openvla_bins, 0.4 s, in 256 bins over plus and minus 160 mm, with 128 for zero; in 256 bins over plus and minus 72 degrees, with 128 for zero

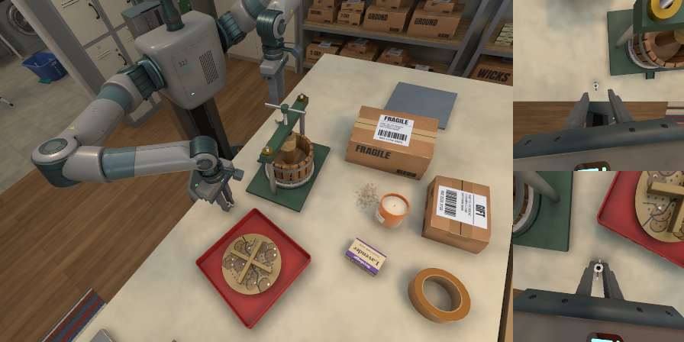R -96 112 847, 15 60 78, -47 74 -48, 20. L 80 -268 940, 15 60 78, -43 75 -50, 46. Base. Camera 731, -14 -60 -78

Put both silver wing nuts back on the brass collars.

128 128 128 128 128 128 0 135 153 173 128 128 128 92 128 128 128
